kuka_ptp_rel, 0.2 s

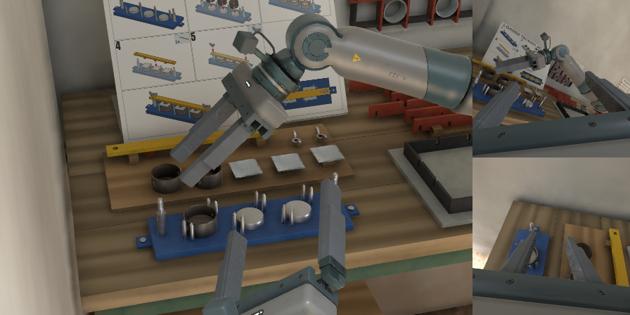R joints 55 10 -55 81 -117 61 -17, 718 144 97, 27 70 -67, 93 -36 0, 57. L joints -19 3 25 139 -88 60 -17, 436 194 190, 73 -67 14, -58 -50 64, 128. Torso joints 700. Base. Camera -111 658 740, 68 -49 -54, -60 -80 -1

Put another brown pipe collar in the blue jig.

R: PTP_REL {A1 0.25, A2 -1.92, A3 1.18, A4 -3.61, A5 -6.33, A6 -1.22, A7 5.90}
R: GRIP(59.7)
L: PTP_REL {A1 -0.07, A2 -0.04, A3 0.01, A4 -0.09, A5 0.11, A6 0.01, A7 -0.21}
